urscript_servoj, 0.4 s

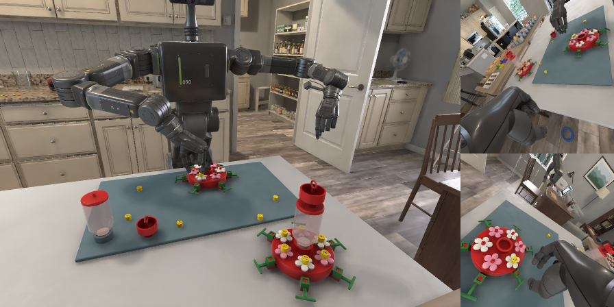R joints 75 41 -87 96 96 -50 -32, 462 -80 107, 1 0 -100, 19 98 0, 26, tips 15 26 125, 24 68 125, 6 67 125, -10 41 65, -22 39 59. L joints 36 85 -41 100 108 -55 -40, 412 414 165, 0 -1 -100, -70 71 -1, 16, tips 15 -25 125, 15 -69 125, 6 -43 74, -10 -41 65, -22 -39 60. Torso joints 329. Base. Camera 1160 -195 462, -87 29 -39, 31 95 2
servoj([1.3127, 0.7143, -1.5222, 1.6668, 1.6683, -0.8733, -0.5523]) # right
rq_move(186) # right
set_thumb([0.015, 0.026, 0.125]) # right
set_index([0.024, 0.068, 0.125]) # right
set_middle([0.006, 0.067, 0.125]) # right
set_ring([-0.010, 0.041, 0.065]) # right
set_little([-0.022, 0.039, 0.059]) # right
servoj([0.6336, 1.4861, -0.7096, 1.7487, 1.8919, -0.9606, -0.7028]) # left
rq_move(212) # left
set_thumb([0.015, -0.025, 0.125]) # left
set_index([0.015, -0.069, 0.125]) # left
set_middle([0.006, -0.043, 0.074]) # left
set_ring([-0.010, -0.041, 0.065]) # left
set_little([-0.022, -0.039, 0.060]) # left
set_torso([0.329])
set_base([0.000, 0.000, 0.0000])

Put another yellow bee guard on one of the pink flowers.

servoj([1.2964, 0.6447, -1.4917, 1.3271, 1.7127, -0.8481, -0.5869]) # right
rq_move(185) # right
set_thumb([0.015, 0.027, 0.125]) # right
set_middle([0.006, 0.068, 0.125]) # right
set_ring([-0.010, 0.040, 0.066]) # right
servoj([0.6324, 1.4854, -0.7101, 1.7470, 1.8929, -0.9601, -0.7050]) # left
set_index([0.014, -0.069, 0.125]) # left
set_middle([0.006, -0.044, 0.074]) # left
set_ring([-0.010, -0.041, 0.066]) # left
set_little([-0.021, -0.039, 0.059]) # left
set_base([0.000, 0.000, 0.0002])
